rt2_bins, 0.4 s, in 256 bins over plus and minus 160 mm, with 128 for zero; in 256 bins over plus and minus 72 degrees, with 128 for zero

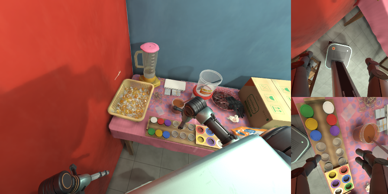R 396 -381 156, 23 -11 -97, 67 -70 24, 87, tips 0 -55 146, 12 48 147, -12 48 147. L 272 179 130, 6 -19 -98, 17 -97 19, 126, tips 0 75 145, 12 -74 147, -12 -74 147. Base. Camera 121 -29 863, 57 -23 -79, -37 -93 0

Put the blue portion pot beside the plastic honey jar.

0 122 112 119 130 137 154 127 128 136 128 128 122 128 128 122 128 128 128 128 128 128 128 0 128 128 128 128 128 128 128 128 128 128 128 128
